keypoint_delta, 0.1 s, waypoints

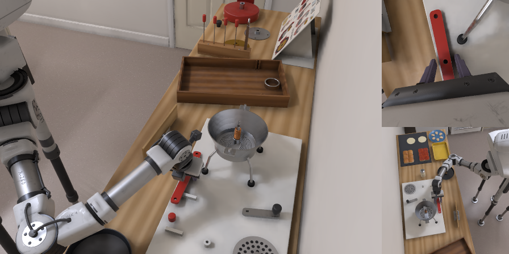R -9 815 646, 12 93 35, 95 0 -33, 44. Base. Camera 1671, 0 69 73, 100 0 0

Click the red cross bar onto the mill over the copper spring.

R501504501500501497500501497 B500500500
